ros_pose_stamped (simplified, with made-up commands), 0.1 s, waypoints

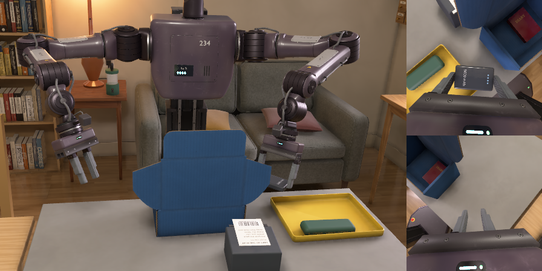R 520 -315 925, 31 35 -88, 75 -66 0, 30. L 493 208 893, 25 -22 -94, -67 -74 0, 89. Base. Camera 1603 -160 1493, -92 13 -38, 12 99 4
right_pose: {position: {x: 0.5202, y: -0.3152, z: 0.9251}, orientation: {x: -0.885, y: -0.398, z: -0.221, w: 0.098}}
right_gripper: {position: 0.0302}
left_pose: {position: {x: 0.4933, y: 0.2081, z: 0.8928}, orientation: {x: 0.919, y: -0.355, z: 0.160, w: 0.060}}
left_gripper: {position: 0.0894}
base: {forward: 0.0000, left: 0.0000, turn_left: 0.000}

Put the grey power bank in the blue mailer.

right_pose: {position: {x: 0.5196, y: -0.3150, z: 0.9256}, orientation: {x: -0.884, y: -0.400, z: -0.222, w: 0.101}}
left_pose: {position: {x: 0.5013, y: 0.1197, z: 0.9043}, orientation: {x: 0.839, y: -0.516, z: 0.147, w: 0.091}}
left_gripper: {position: 0.0795}
base: {forward: -0.0004, left: -0.0004, turn_left: 0.000}
